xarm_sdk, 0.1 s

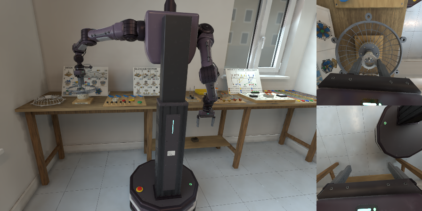R 118 -336 642, 0 0 -100, 0 100 0, 110. L 442 641 899, 0 0 -100, -100 9 0, 45. Base. Camera -989 223 1184, 94 -15 -31, -15 -99 3
right.set_servo_cartesian([118.4, -336.1, 641.9, -180.0, -0.1, 180.0])
right.set_gripper_position(850)
left.set_servo_cartesian([442.2, 641.3, 898.5, -179.9, 0.1, -95.3])
left.set_gripper_position(347)
base.move(0.0, 0.0, 0.0)

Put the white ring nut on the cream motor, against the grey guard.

right.set_servo_cartesian([118.4, -335.8, 642.0, -180.0, -0.1, 180.0])
left.set_servo_cartesian([442.8, 641.4, 876.1, -179.9, -0.1, -95.3])
left.set_gripper_position(272)
base.move(0.1, 0.0, 0.0)
